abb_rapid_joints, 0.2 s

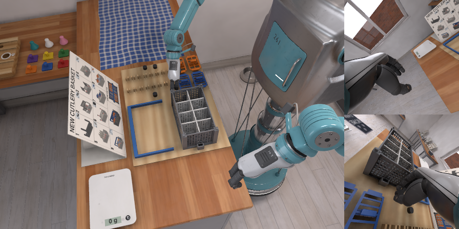R joints 64 50 -89 89 92 -36 -34, 464 -202 79, 0 0 -100, 46 89 0, 15, tips 15 31 124, 21 60 126, 4 61 125. L joints 87 73 -64 105 76 -80 30, 480 390 393, 0 0 -100, -100 1 0, 40, tips 15 -19 124, 21 -74 125, 4 -74 125. Torso joints 498. Base. Camera 706 564 1027, -15 -54 -83, -94 34 -5
T_ROB_R: MoveAbsJ [63.7,50.2,-89.1,89.3,92.3,-36.4,-33.7], vmax, fine, tool0;
T_ROB_R: g_MoveTo 14.7;
T_ROB_R: Set_thumb [15.3,30.7,124.3];
T_ROB_R: Set_index [21.2,59.5,125.9];
T_ROB_R: Set_middle [4.4,61.3,125.4];
T_ROB_L: MoveAbsJ [87.0,73.0,-63.6,104.9,75.9,-79.6,30.1], vmax, fine, tool0;
T_ROB_L: g_MoveTo 40.0;
T_ROB_L: Set_thumb [14.8,-19.1,124.2];
T_ROB_L: Set_index [21.0,-73.9,125.2];
T_ROB_L: Set_middle [4.2,-74.3,125.4];
Set_torso [497.7];
Set_base [0.0,0.0,0.0];

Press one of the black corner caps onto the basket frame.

T_ROB_R: MoveAbsJ [70.2,51.9,-89.9,96.6,89.8,-40.4,-25.2], vmax, fine, tool0;
T_ROB_R: g_MoveTo 0.3;
T_ROB_R: Set_thumb [16.3,42.7,121.3];
T_ROB_R: Set_index [20.3,51.5,122.9];
T_ROB_R: Set_middle [4.4,57.3,123.4];
T_ROB_L: MoveAbsJ [87.0,73.0,-63.6,104.8,75.9,-79.6,30.0], vmax, fine, tool0;
T_ROB_L: g_MoveTo 39.9;
T_ROB_L: Set_thumb [14.6,-18.8,124.0];
T_ROB_L: Set_index [21.0,-74.1,125.2];
T_ROB_L: Set_middle [4.3,-74.5,124.9];
